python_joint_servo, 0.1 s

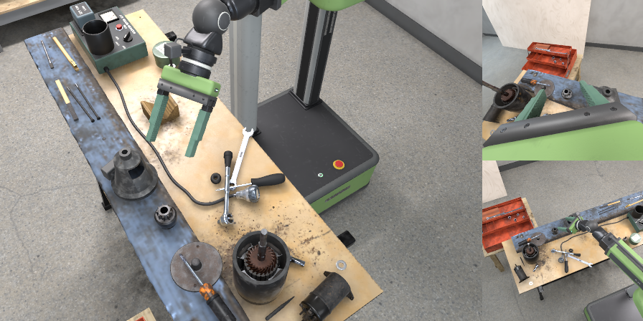R joints 72 35 14 -43 161, 325 -689 250, 39 -64 -67, -85 -52 0, 80. Torso joints 721. Camera 843 -859 916, -49 32 -81, 54 84 0
arm.servo_j([1.249, 0.035, 0.246, -0.756, 2.807])
arm.gripper.move(0.080)
torso.move(0.721)

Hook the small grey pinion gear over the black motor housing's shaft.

arm.servo_j([1.247, 0.035, 0.244, -0.758, 2.809])
torso.move(0.693)
